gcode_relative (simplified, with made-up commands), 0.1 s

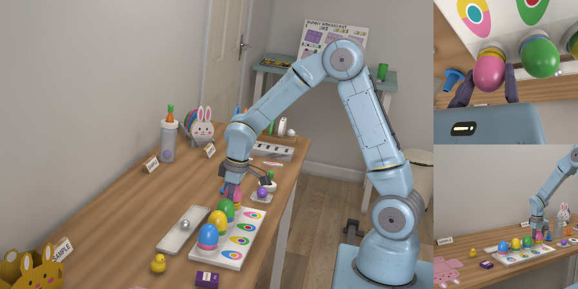R 496 -35 68, 6 0 -100, 2 100 0, 52. Base. Camera 210 1391 750, 22 -91 -34, -96 -27 10

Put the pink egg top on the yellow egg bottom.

G91 G1 X0.0 Y0.4 Z-2.6 A0.0 B0.0 C0.0 S51.2
